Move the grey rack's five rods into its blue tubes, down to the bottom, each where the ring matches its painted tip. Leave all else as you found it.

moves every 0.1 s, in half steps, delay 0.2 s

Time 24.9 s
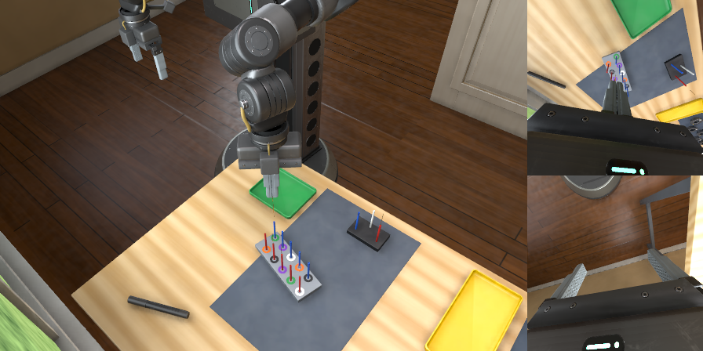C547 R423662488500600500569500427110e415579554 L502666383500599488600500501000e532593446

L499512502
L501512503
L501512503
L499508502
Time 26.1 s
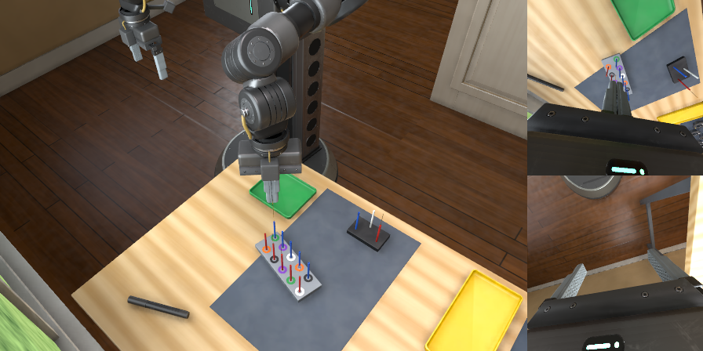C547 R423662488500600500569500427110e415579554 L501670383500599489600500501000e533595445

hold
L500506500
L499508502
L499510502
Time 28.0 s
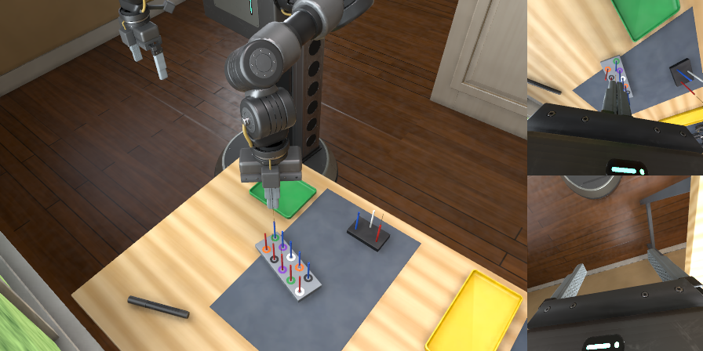C547 R423662488500600500569500427110e415579554 L502675383500599489600500501000e535598444

L500512500
L500512500
L499512502
L499512502
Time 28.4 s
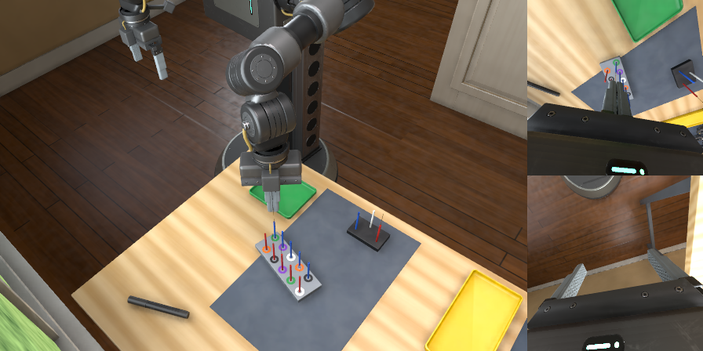C547 R423662488500600500569500427110e415579554 L501678383500599489600500501000e535599443

L500512500
L500512500
L502512501
L502512501
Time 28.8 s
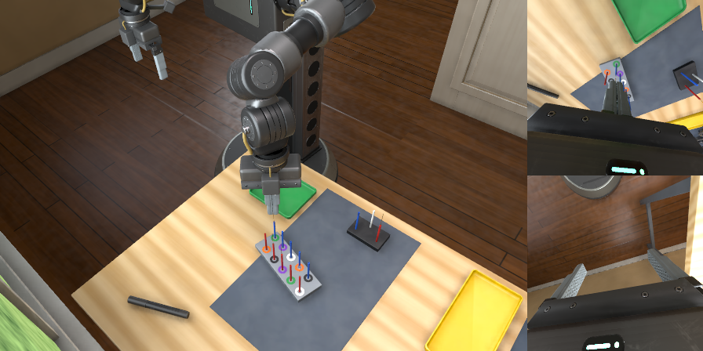C547 R423662488500600500569500427110e415579554 L501680383500599489600500501000e535600443

L500512500
L499512502
L499512502
L499512502
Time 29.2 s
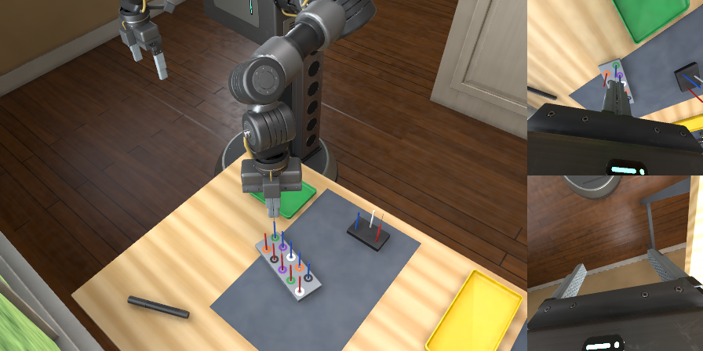C547 R423662488500600500569500427110e415579554 L502683383500599489600500501000e536602442

L500512500
L500512500
L500512500
L500512500
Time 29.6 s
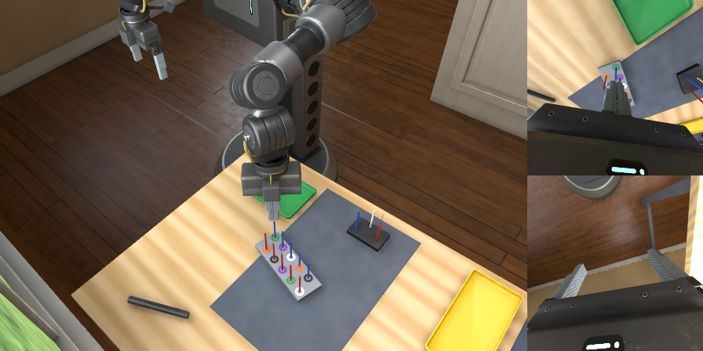C547 R423662488500600500569500427110e415579554 L502685384500599489600500501000e536603442

L502500501
hold
hold
L500498500
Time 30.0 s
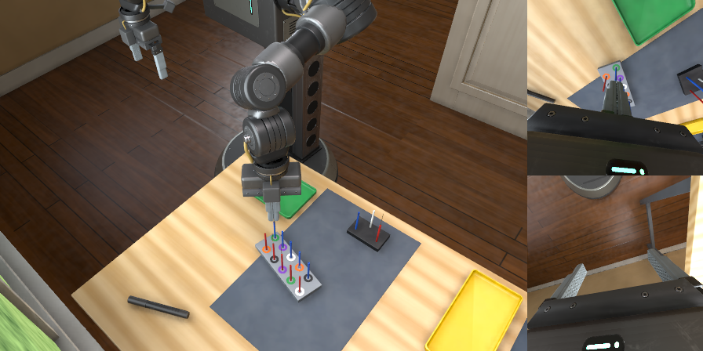C547 R423662488500600500569500427110e415579554 L501685384500599489600500501000e537603442

hold
hold
L500500500500500500515
hold
hold
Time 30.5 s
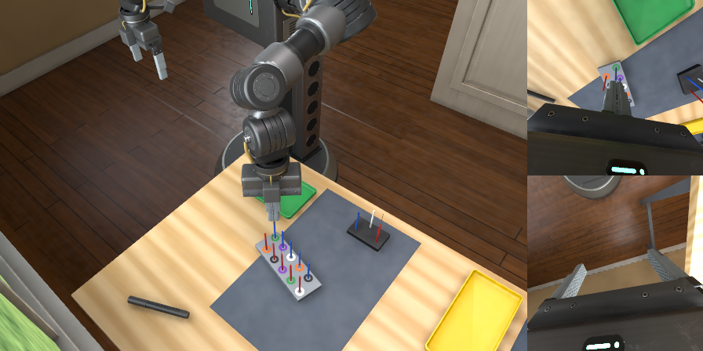C547 R423662488500600500569500427110e415579554 L501685383500599489600500501000e536603442

hold
hold
hold
L500486500
L500470500
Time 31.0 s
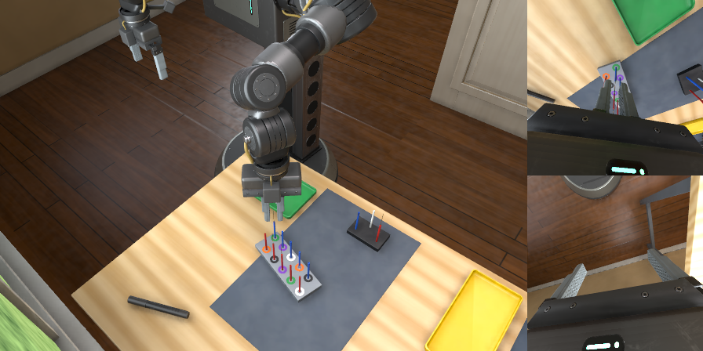C547 R423662488500600500569500427110e415579554 L501685383500599489600500501015e536603441

L499454497498500499500
L498450490494500499500
L497458458482500500500
L496474428470500501500
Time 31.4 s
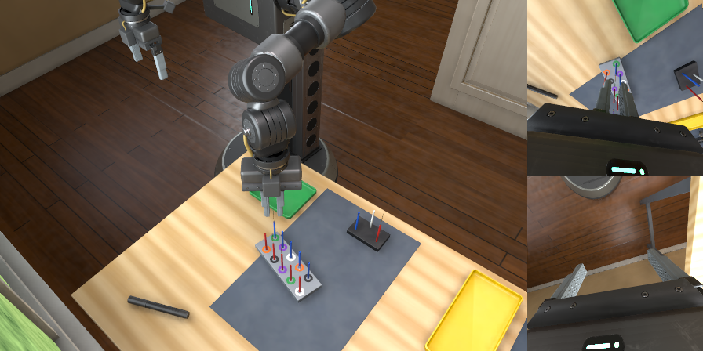C547 R423662488500600500569500427110e415579554 L501678383500599487600500501015e535599443

L498494429471500499500
L498510450480500499500
L497526474488500501500
L498540490495500502497
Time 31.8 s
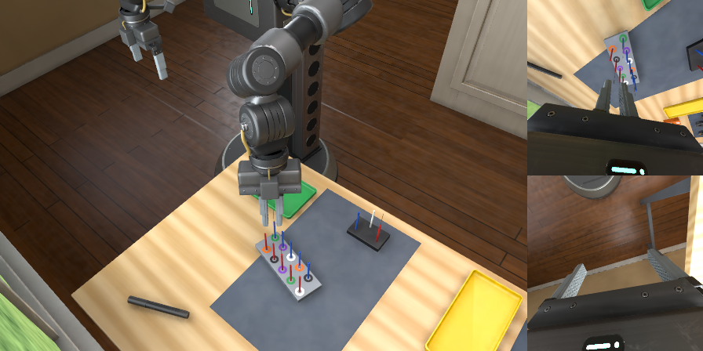C547 R423662488500600500569500427110e415579554 L501676371501596472600500501015e534600443

L500542500
L502538501
L500526500500500500496
L499516502
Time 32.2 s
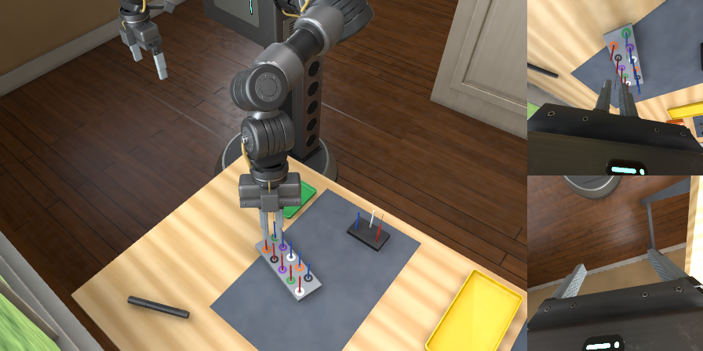C547 R423662488500600500569500427110e415579554 L501683369500595469600500501012e535604441

L499504502500500500497
hold
hold
hold
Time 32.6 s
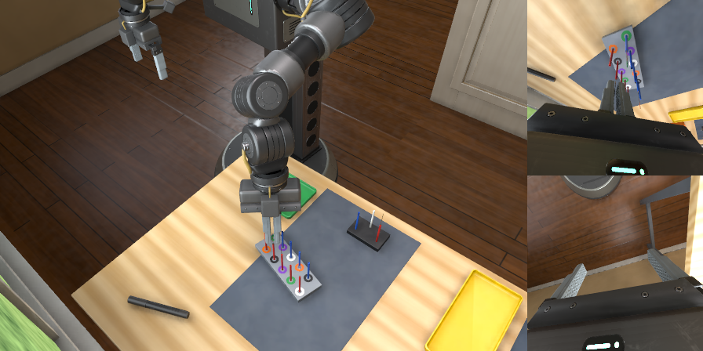C547 R423662488500600500569500427110e415579554 L501685370500595469600500501006e535605441

L500500500500500500497
hold
hold
hold
hold
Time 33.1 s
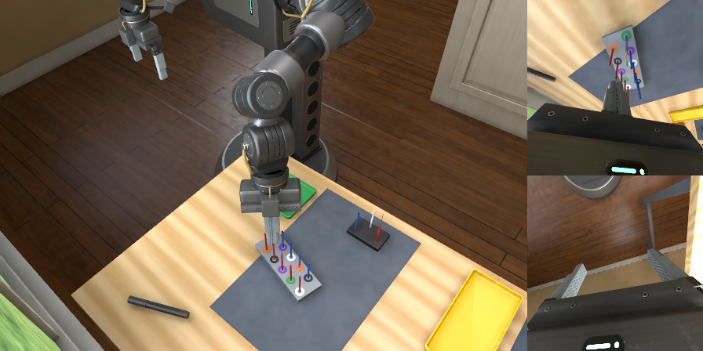C547 R423662488500600500569500427110e415579554 L501685369500595469600500501000e535605441

hold
L499492502
L499482502
L499466502
L500454500
L500444500
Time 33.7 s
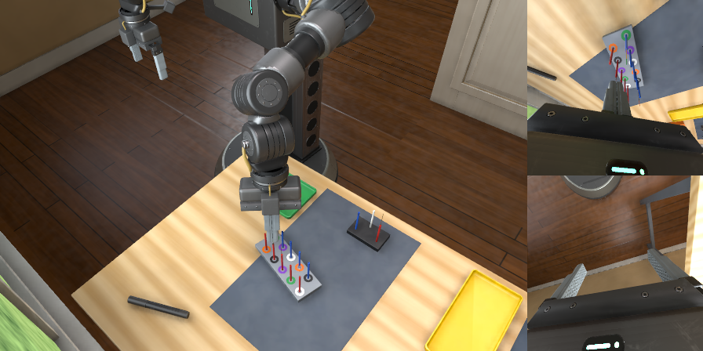C547 R423662488500600500569500427110e415579554 L501682370500595469600500501000e535603441

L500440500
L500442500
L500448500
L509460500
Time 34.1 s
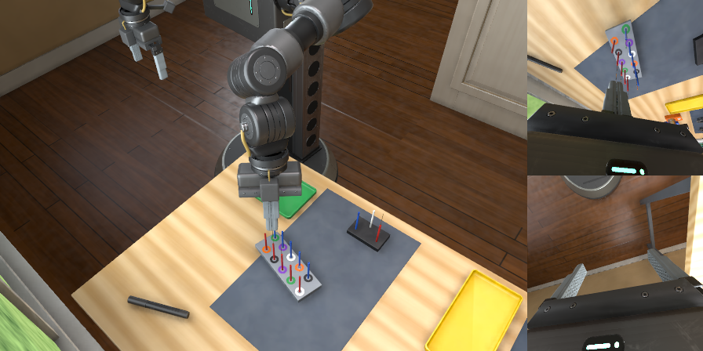C547 R423662488500600500569500427110e415579554 L501671369500595469600500501000e534598443

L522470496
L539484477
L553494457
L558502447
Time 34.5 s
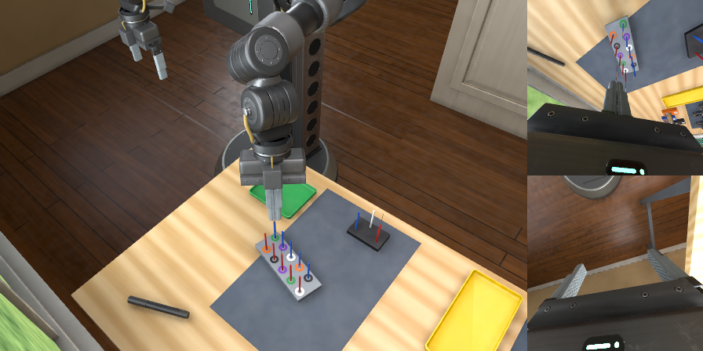C547 R423662488500600500569500427110e415579554 L505665368500595469600501501000e534596445

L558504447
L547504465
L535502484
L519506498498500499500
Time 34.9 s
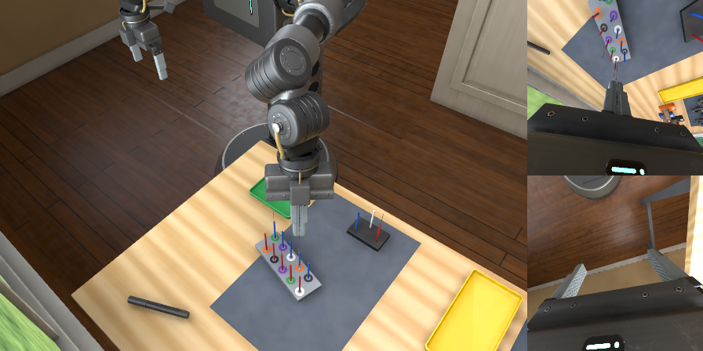C547 R423662488500600500569500427110e415579554 L516666359500595470600500501000e531601442

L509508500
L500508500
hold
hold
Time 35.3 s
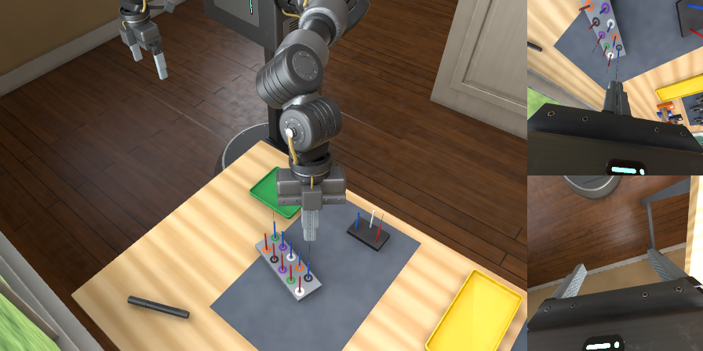C547 R423662488500600500569500427110e415579554 L518667358500595469600500501000e533601442

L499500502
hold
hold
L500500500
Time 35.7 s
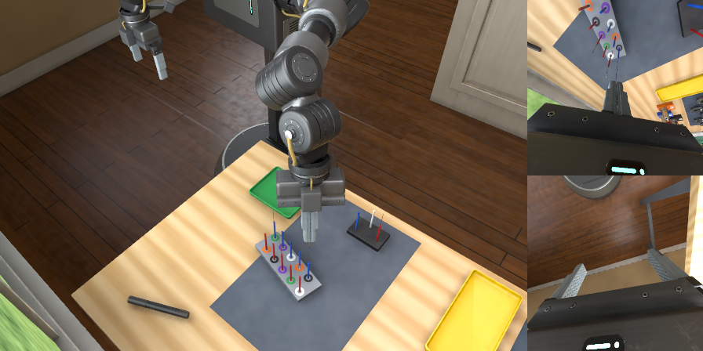C547 R423662488500600500569500427110e415579554 L518667358500595469600500501000e533601442

L500502500
L502504501
L500506500
L500508500
L500508500
L499508502
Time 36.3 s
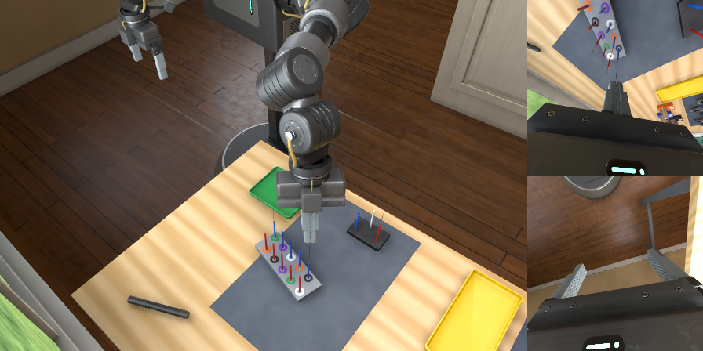C547 R423662488500600500569500427110e415579554 L518668358500595469600500501000e533602442

L499506502
L499506502
L500506500
L500508500
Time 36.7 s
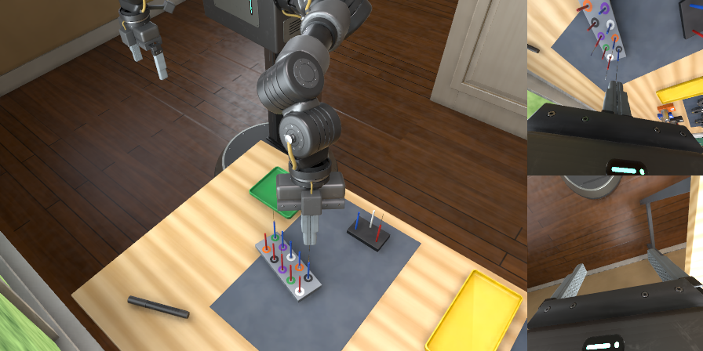C547 R423662488500600500569500427110e415579554 L518670358500595469600500501000e534603442

hold
hold
hold
hold
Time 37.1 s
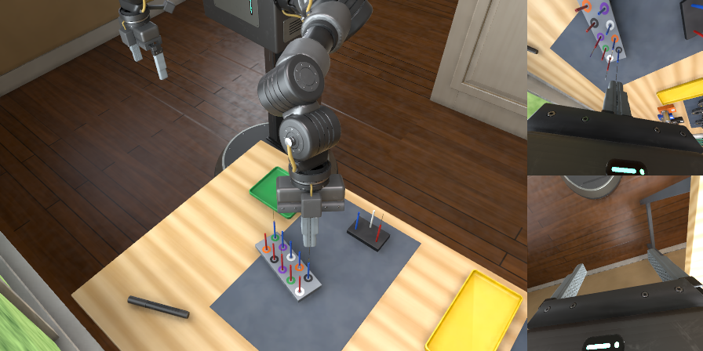C547 R423662488500600500569500427110e415579554 L518671358500595469600500501000e534603441

hold
L500510500
L500520500
L500536500
L500546500
L499552502
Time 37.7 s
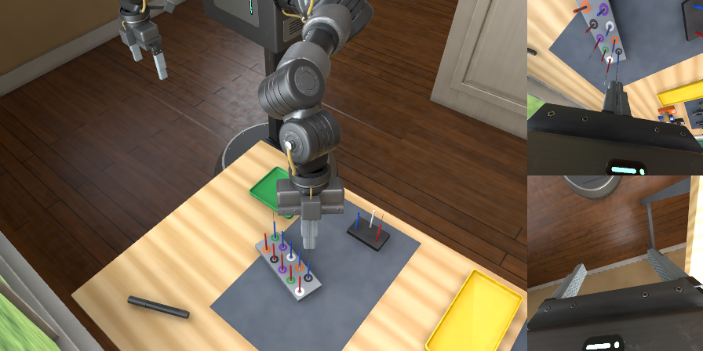C547 R423662488500600500569500427110e415579554 L518675358500595469600500501000e535605441

L499546502
L500534500
L500520500
L499510502
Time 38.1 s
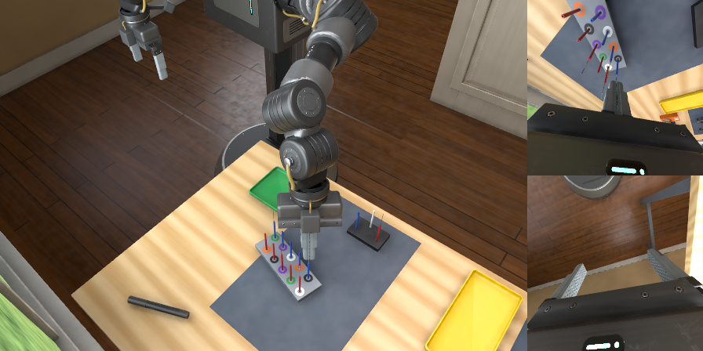C547 R423662488500600500569500427110e415579554 L518684358500595469600500501000e537609439

L499504502500500500515
hold
hold
hold
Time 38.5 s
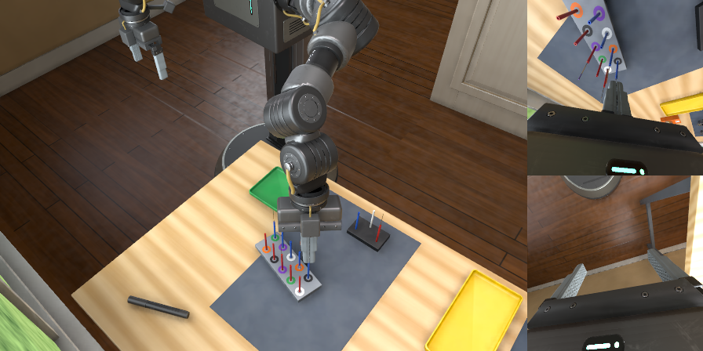C547 R423662488500600500569500427110e415579554 L518685358500595469600500501007e537609439

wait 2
L500486500
L500472500
L498454499
L494450495
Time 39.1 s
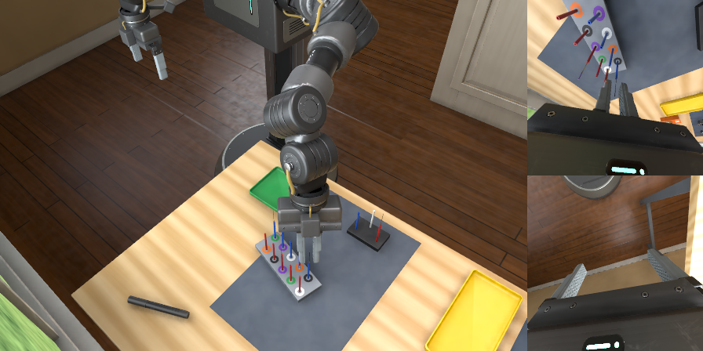C547 R423662488500600500569500427110e415579554 L518684358500595469600500501015e537608440

L485458477
L477474461
L474496462
L480510474
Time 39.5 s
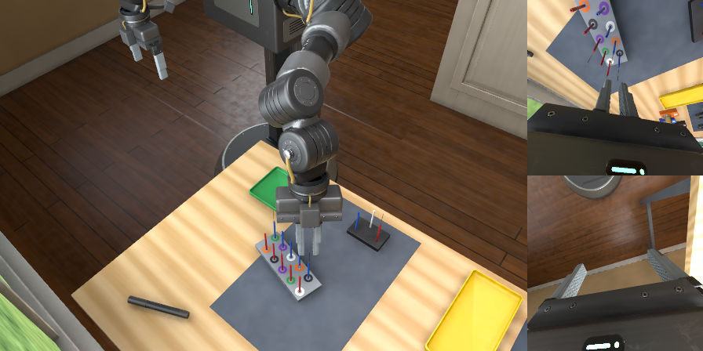C547 R423662488500600500569500427110e415579554 L517675356500595469600500501015e527608439

L490528488e487520495
L500538496500500500497e511510496
L502540501e518510496
L502534501500500500496
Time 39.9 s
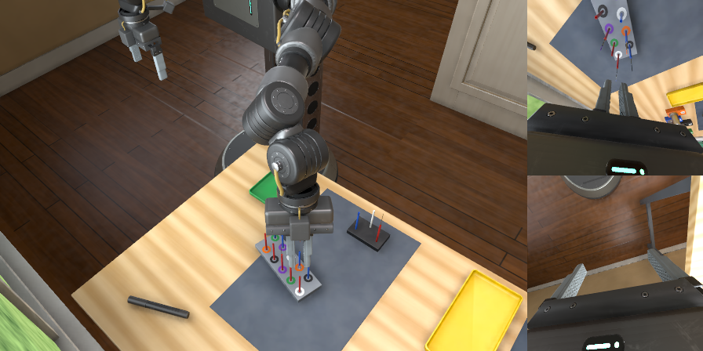C547 R423662488500600500569500427110e415579554 L513678351501595470600500501015e522614438

L500526500
L500516500500500500497
hold
L499500502499500502504
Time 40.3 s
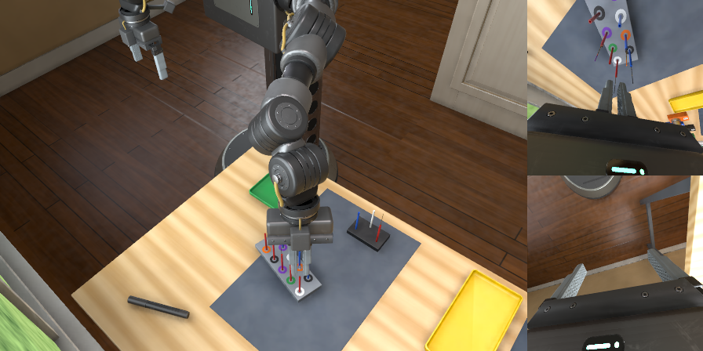C547 R423662488500600500569500427110e415579554 L514685351501595470600500501004e523616437

hold
hold
hold
hold
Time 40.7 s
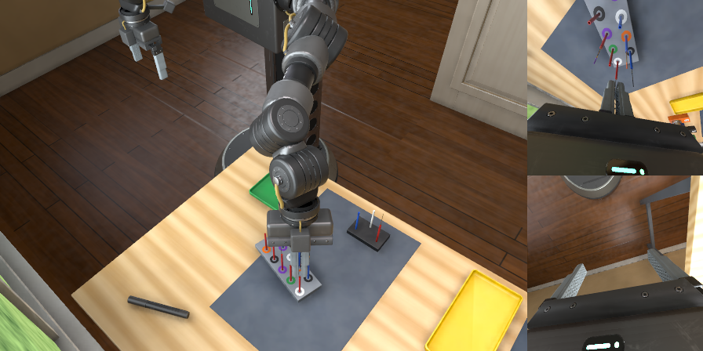C547 R423662488500600500569500427110e415579554 L514685351500595469600500501007e524616437

hold
L500498500500500500497
hold
hold
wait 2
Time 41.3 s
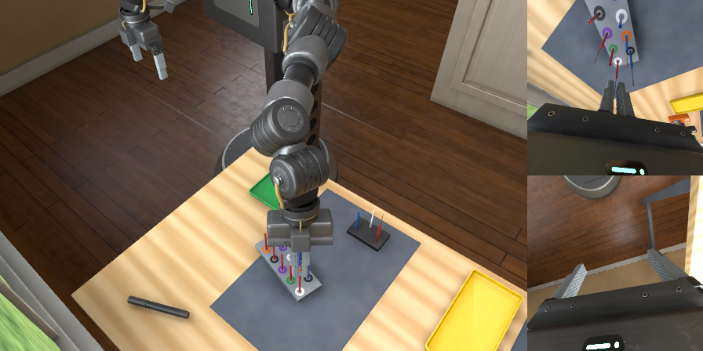C547 R423662488500600500569500427110e415579554 L514685351500595469600501501000e523616437

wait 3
L500492500
L500482500
L499466502
L499454502
